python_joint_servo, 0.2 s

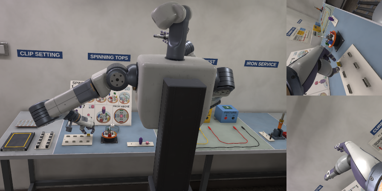R joints 51 16 -27 126 11 -66 119, 570 -32 1430, 50 86 12, 86 -51 8, 96, tips 15 -12 123, 21 106 124, 4 106 125, -13 107 122, -28 104 102. L joints -4 61 -20 90 110 -46 -116, 448 369 837, 46 -5 -89, -3 100 -7, 13, tips 15 -27 125, 15 -66 126, 7 -43 74, -9 -41 65, -21 -39 59. Torso joints 809. Base. Camera -884 260 1594, 92 -14 -35, -13 -99 8
right.servo_j([0.887, 0.284, -0.471, 2.205, 0.186, -1.158, 2.077])
right.gripper.move(0.096)
right.move_thumb(0.015, -0.012, 0.123)
right.move_index(0.021, 0.106, 0.124)
right.move_middle(0.004, 0.106, 0.125)
right.move_ring(-0.013, 0.107, 0.122)
right.move_little(-0.028, 0.104, 0.102)
left.servo_j([-0.070, 1.061, -0.347, 1.569, 1.921, -0.799, -2.033])
left.gripper.move(0.013)
left.move_thumb(0.015, -0.027, 0.125)
left.move_index(0.015, -0.066, 0.126)
left.move_middle(0.007, -0.043, 0.074)
left.move_ring(-0.009, -0.041, 0.065)
left.move_little(-0.021, -0.039, 0.059)
torso.move(0.809)
base.move(0.000, 0.000, 0.000)

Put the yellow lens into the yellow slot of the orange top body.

left.servo_j([-0.072, 1.063, -0.347, 1.571, 1.919, -0.796, -2.030])
left.move_middle(0.007, -0.044, 0.074)
left.move_ring(-0.009, -0.041, 0.066)
